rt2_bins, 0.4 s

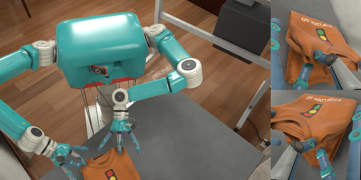R 572 -160 929, 40 70 -60, 4 -66 -75, 1, tips 0 -7 125, 83 0 119, 0 7 128, -75 0 122. L 549 -7 934, 82 -21 -53, 49 -22 85, 0, tips 0 3 124, 76 0 122, 0 -10 128, -85 0 117. Base. Camera 912 -22 1841, -57 12 -81, 22 98 0

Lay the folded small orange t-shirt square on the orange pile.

0 126 128 125 128 128 128 255 128 128 128 128 128 128 128 128 128 128 128 128 127 127 125 128 128 128 255 128 128 128 128 128 128 128 128 128 128 128 128 128 128 128
